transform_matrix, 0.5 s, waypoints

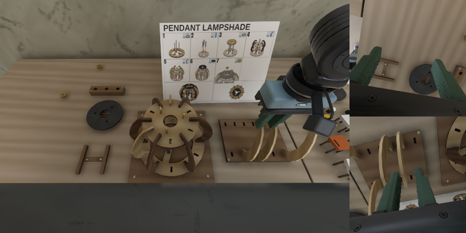R 367 -224 210, 0 1 -100, -1 100 1, 22. L 394 425 280, -2 21 -98, 100 5 -1, 76. Base. Head 0 57. Camera 177 -1 533, 54 0 -84, 0 -100 0
right matrix: -1.000 -0.013 0.004 0.367 -0.013 1.000 0.006 -0.224 -0.004 0.006 -1.000 0.210; gripper: 0.022
left matrix: -0.043 0.999 -0.018 0.394 0.977 0.045 0.208 0.425 0.208 -0.009 -0.978 0.280; gripper: 0.076
base: 0.000 0.000 0.000
head: -0.001 0.995

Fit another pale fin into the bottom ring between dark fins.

right matrix: -1.000 0.006 0.008 0.361 0.006 1.000 -0.002 -0.235 -0.008 -0.002 -1.000 0.202
left matrix: -0.042 0.999 -0.019 0.394 0.977 0.045 0.208 0.426 0.209 -0.009 -0.978 0.280
base: -0.001 0.000 0.000
